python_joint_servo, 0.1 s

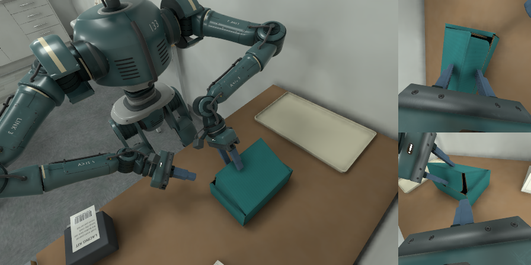R joints 74 54 -123 127 -33 -37 104, 400 -83 888, 64 63 -43, 70 -71 0, 0. L joints 84 23 -108 113 41 -78 11, 465 41 902, 57 -1 -82, -82 1 -57, 51. Torso joints 420. Base. Camera 703 -227 1459, -56 37 -74, 65 76 -11
right.servo_j([1.294, 0.948, -2.155, 2.220, -0.584, -0.646, 1.810])
right.gripper.move(0.000)
left.servo_j([1.471, 0.395, -1.879, 1.968, 0.724, -1.358, 0.194])
left.gripper.move(0.051)
torso.move(0.420)
base.move(0.000, 0.000, 0.000)

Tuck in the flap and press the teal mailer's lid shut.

right.servo_j([1.295, 0.945, -2.154, 2.214, -0.583, -0.641, 1.815])
left.servo_j([1.466, 0.398, -1.826, 1.874, 0.984, -1.306, 0.034])
left.gripper.move(0.057)
